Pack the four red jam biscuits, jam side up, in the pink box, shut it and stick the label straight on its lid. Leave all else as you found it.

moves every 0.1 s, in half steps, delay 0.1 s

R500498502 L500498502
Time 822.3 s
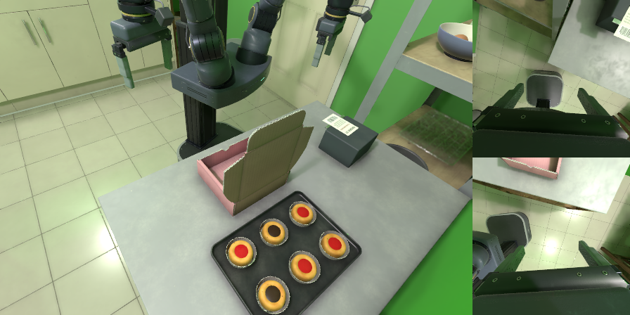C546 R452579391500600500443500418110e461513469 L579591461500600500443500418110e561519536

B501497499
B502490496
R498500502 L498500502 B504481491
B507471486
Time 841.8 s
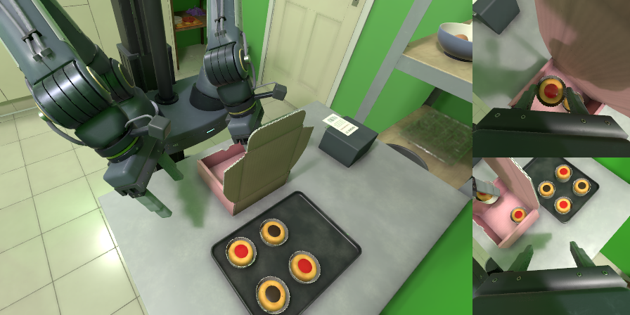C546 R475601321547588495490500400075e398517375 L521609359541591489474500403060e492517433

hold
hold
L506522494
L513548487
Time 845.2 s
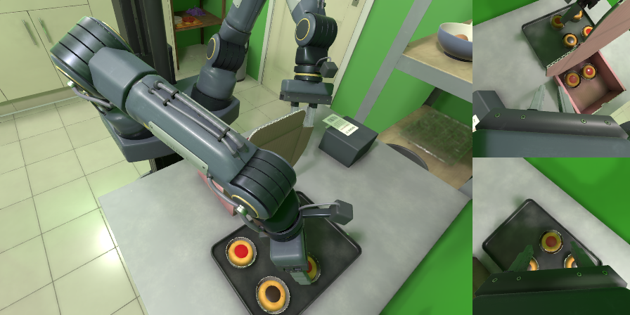C546 R541615298546589495490500400075e450547344 L546598367492587451400496509025e528516464

L533484514496562500500
L535484514494560498500
L535484514494560498500
R500498502 L537482514496560500500
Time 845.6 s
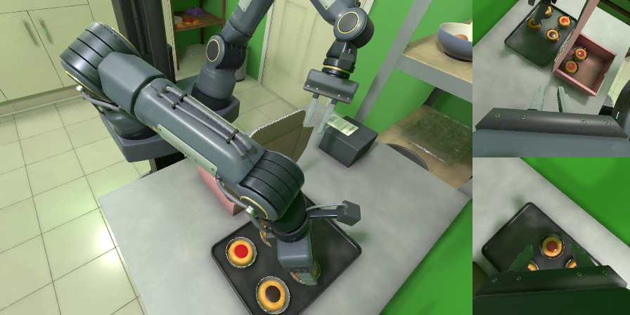C546 R542615298546588495490500400075e451547344 L554594370471585457415498552025e536520462

R500498502 L537484514496558500500
L527488511496546498500
L520490509498534498500
L508494506498518500500
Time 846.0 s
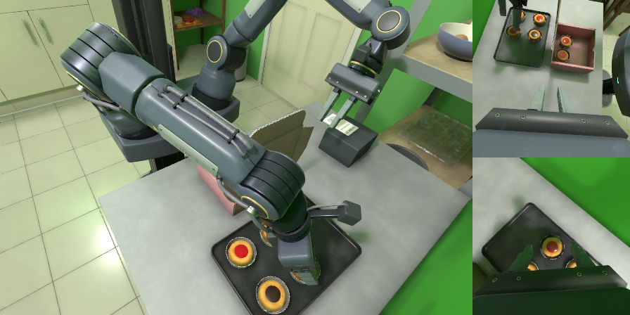C546 R542615298546588495490500400075e451547344 L561591372458585468439500579025e544525456

hold
hold
hold
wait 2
L498498500
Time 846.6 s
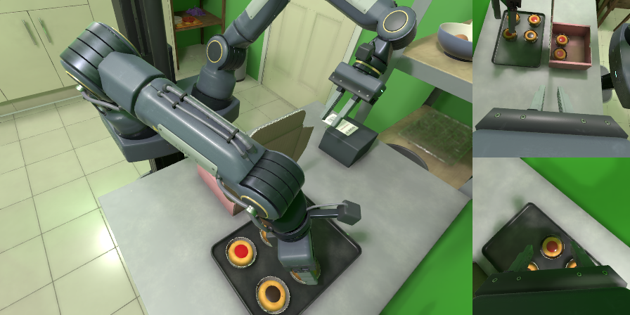C546 R542615298546588495490500400075e451547344 L561591372457584468441500581025e544526456

L496498500
hold
hold
hold
R498522502
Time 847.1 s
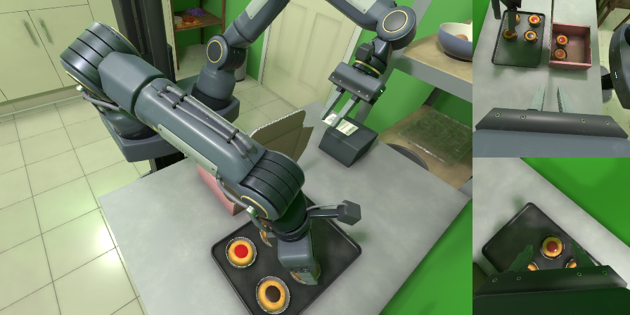C546 R542615298546588495490500400075e451547344 L561591372457584468441500580025e544526456

R500544502
R500552502
R500544502
R498526502
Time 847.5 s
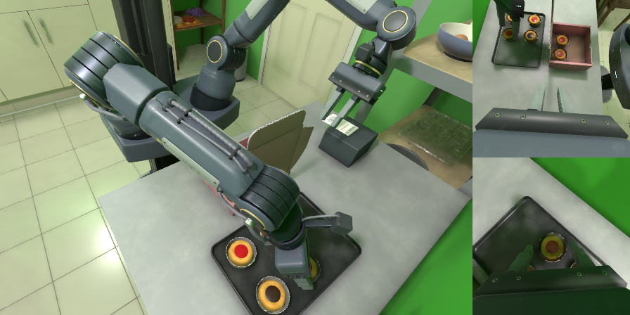C546 R542626298546588495490500400075e452551343 L561591372457584468441500580025e544526456

hold
hold
R500498502500500500483
hold
R498498502
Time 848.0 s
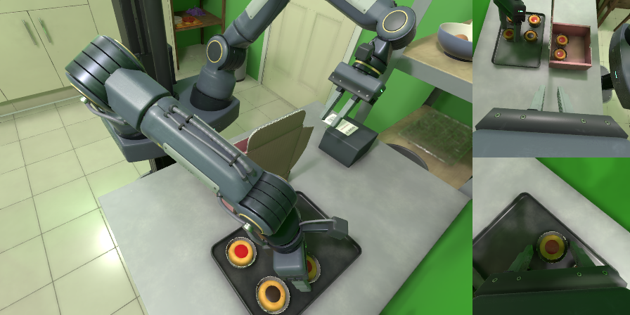C546 R542627299546588495490500400075e452551342 L561591372457584468441500580025e544526456

hold
hold
hold
hold
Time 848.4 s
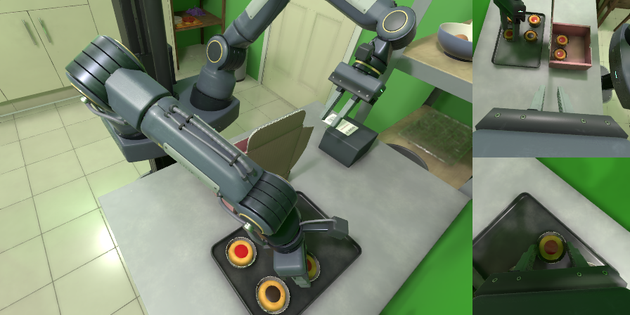C546 R542627298546588495490500400061e452551342 L561591372457584468441500580025e544526456

R498498500500500500496
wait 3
R498472502
R494444502
R470434498500506500500
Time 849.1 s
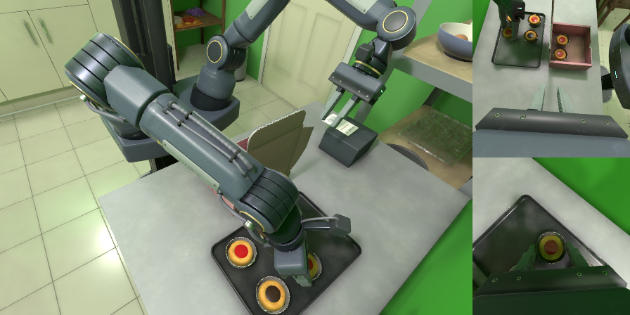C546 R542621298546588495490500400061e451549344 L561591372457584468441500580025e544526456

R440440491500514498500
R415458488500520500500 L498498500
R399474485500524500500
R396482489500524500500
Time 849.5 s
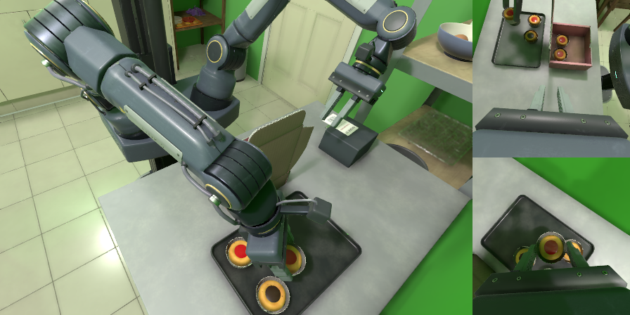C546 R525611296546588488476500403061e437537348 L561591372457584468441500580025e544526455

R396484495500526500500
R397484511500528500500
R402486527502528502500
R410488545502528502500
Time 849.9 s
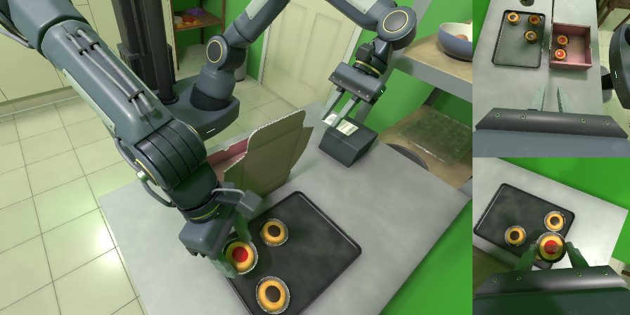C546 R502608297542588479456500410061e423525357 L561591372457584468441500580025e545526455

R421492562500528500500
R430496577500528500500
R443498587500526502500
R459500592500526502500
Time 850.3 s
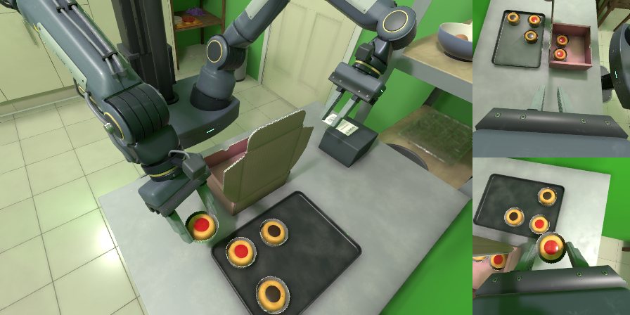C546 R487607313537588470438500421061e412516373 L561591372457584468441500581025e545526455

R473500597502528500500
R493500600502528500500
R513500599500528502500
R533502594500528500500
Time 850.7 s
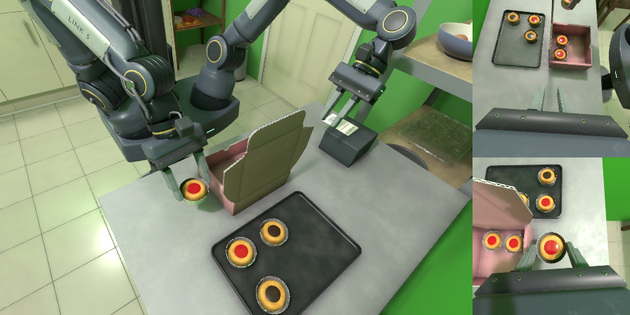C546 R485608335530588464423499436061e407513383 L561591372457584468441500580025e545526455

R546502588500528500500e542496504
R554502585502528500500
R556502579502526498500
R547502564500520498500
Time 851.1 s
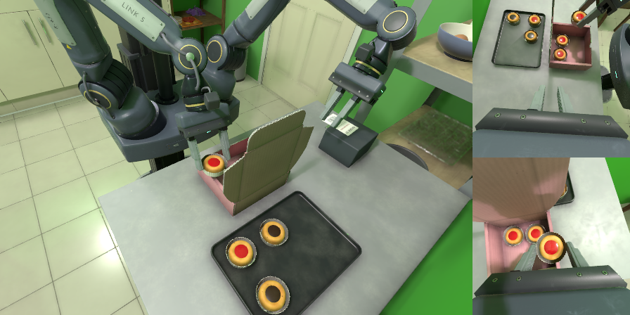C546 R496608353522588458412500453061e419512384 L561591372457584468441500580025e545526455

R532502546500512500500
R515500525500506500500
hold
hold
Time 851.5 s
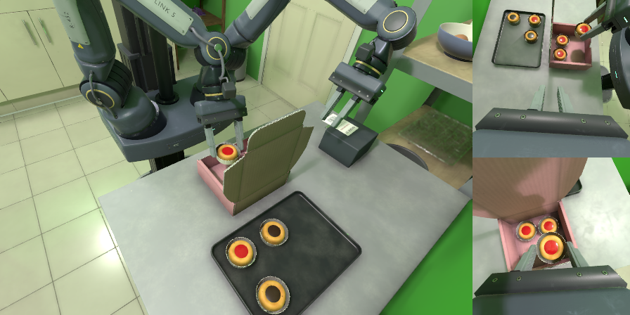C546 R501609359519588457409499459061e425512386 L561591372457584468441500580025e545526455

hold
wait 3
R498500498
hold
R498498500
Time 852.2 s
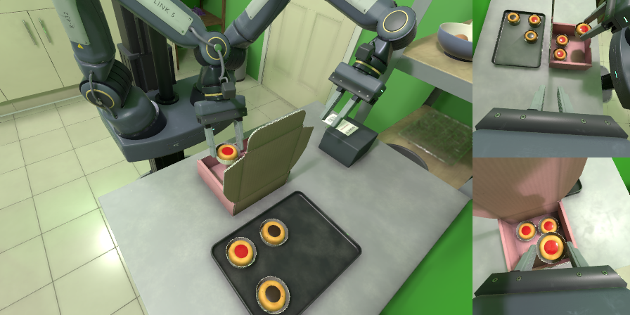C546 R501609359519588457409500458061e425512386 L561591372457584468441500580025e545526455

hold
hold
R498524502
R498550502
R498562500
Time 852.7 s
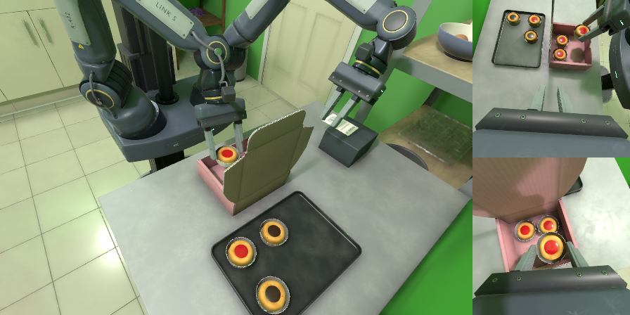C546 R501614359519588457409499458061e429513386 L561591372457584468441500580025e545526455

R498558502
R498548502
R498536502
R498522500
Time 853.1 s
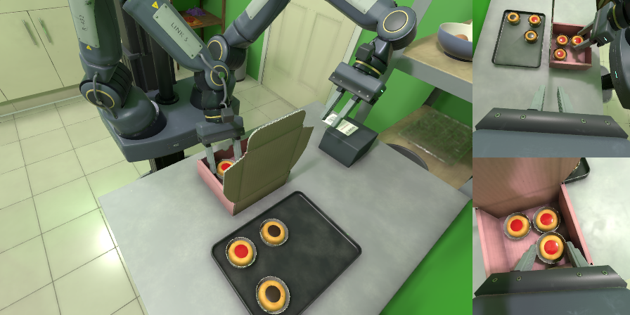C546 R501625359519588457409499458061e438515387 L561591372457584468441500580025e545526455

R498510500500500498510
R498504502500500500507
hold
hold
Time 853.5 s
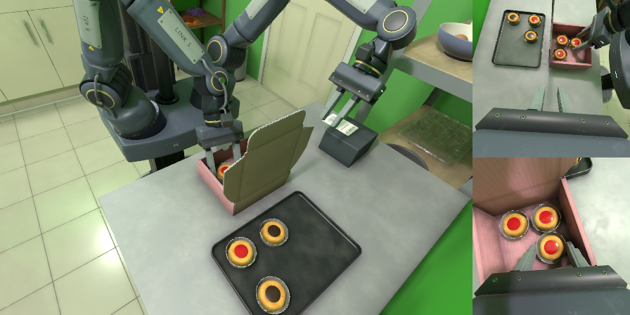C546 R501627359519588457409500458061e439515387 L561591372457584468441500580025e545526455

hold
hold
R498498500
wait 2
R498470500
R496440500500500500508
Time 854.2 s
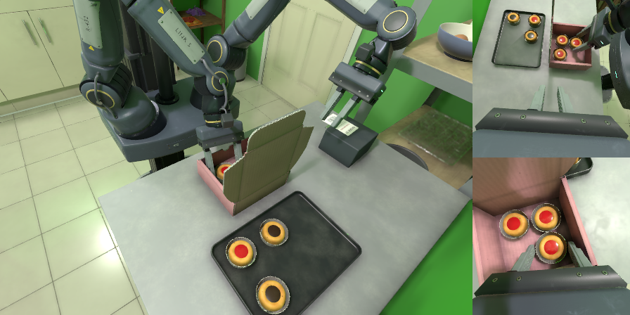C546 R501626359519588457409499458068e437514387 L561591372457584468441500580025e545526455

R490420491502496500500
R481418477502490502500
R462446452504476506500
R445482431505464510500
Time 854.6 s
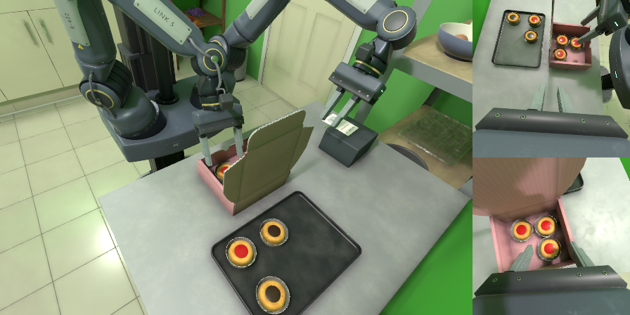C546 R498610355521589459412499453076e420512384 L561591372457584468441500580025e545526455

R438498421505460510500
R438502417505458510500
R450500415505458510500
R464500414505456512500
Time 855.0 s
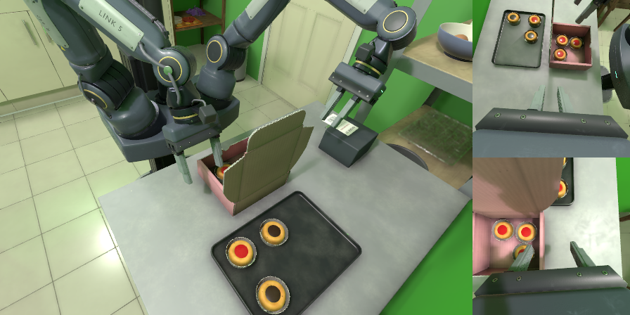C546 R485609337524592471430496429076e409514379 L561591372457584468441500580025e545526455

R484500413505456512500
R503502410505456512500
R525502409505456512500
R540502414505458510500
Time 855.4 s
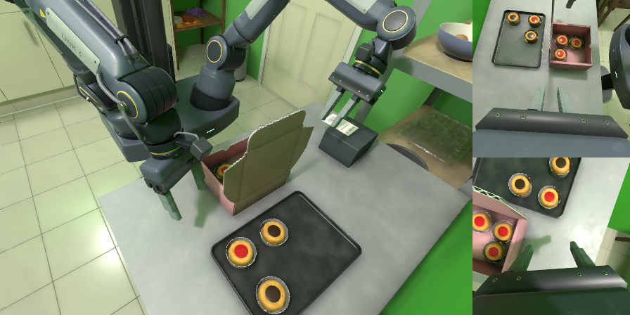C546 R484610318523596483457495410076e416519367 L561591372457584468441500580025e545526455

R554504423505456510500
R563506439503456510500
R576512468503458510500
R580518496503460510500
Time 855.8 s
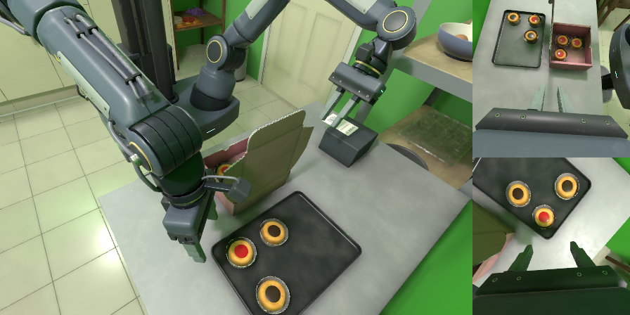C546 R497611302519598495489497401076e431530352 L561591372457585468441500580025e544526455

R570518512504468508500
R551514517502478504500
R525506511500490502500
hold
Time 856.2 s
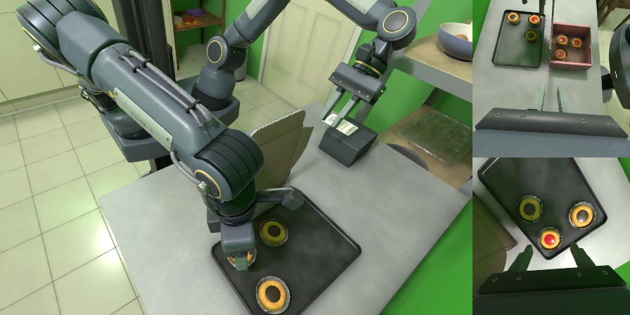C546 R510615304514599502511500401076e441537349 L561591372457584468441500580025e544526455

hold
hold
R500500502500510500500
R502500502500520500500
